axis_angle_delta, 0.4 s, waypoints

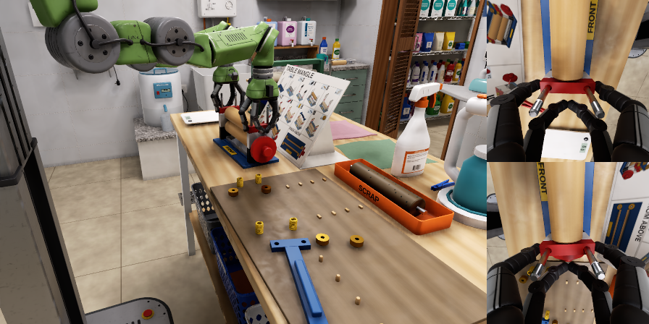R 563 -4 133, 0 0 -100, 100 3 0, 76, tips 18 -46 146, 18 46 147, -18 6 147, -18 -6 147. L 550 281 133, 0 -2 -100, -100 -4 0, 77, tips 18 46 146, 18 -47 147, -18 -6 148, -18 6 148. Base. Camera 147 -877 443, 34 85 -40, 93 -38 -1

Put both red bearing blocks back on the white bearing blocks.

right position: 0.0 0.0 0.0; gripper: 8.5; thumb: 0.0 -0.7 0.0; index: 0.0 0.6 0.0; middle: 0.0 0.8 -0.1; ring: 0.0 -0.8 -0.1
left position: 0.0 0.0 0.0; gripper: 8.5; thumb: 0.0 0.6 0.0; index: 0.0 -0.6 0.0; middle: 0.0 -0.8 -0.1; ring: 0.0 0.8 -0.1
base: 0.0 0.0 0.0
